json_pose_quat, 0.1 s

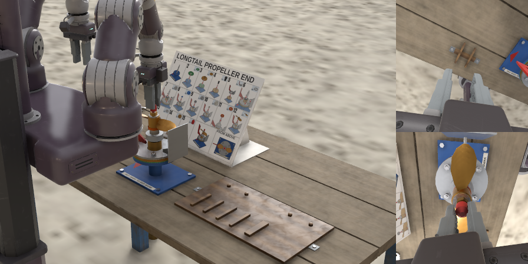R 429 103 237, 0 -1 -100, -97 -25 0, 18. L 401 414 307, 0 0 -100, 26 -96 0, 30. Base. Camera -705 -1215 945, 64 64 -42, 71 -71 0
{"right": {"position": [0.429, 0.103, 0.237], "rotation": [0.002, 0.792, -0.610, 0.003], "gripper": 0.018}, "left": {"position": [0.401, 0.414, 0.307], "rotation": [0.000, -0.991, -0.132, -0.001], "gripper": 0.030}, "base": [0.000, 0.000, 0.000]}

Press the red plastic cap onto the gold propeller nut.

{"right": {"gripper": 0.033}, "base": [0.000, 0.000, -0.001]}
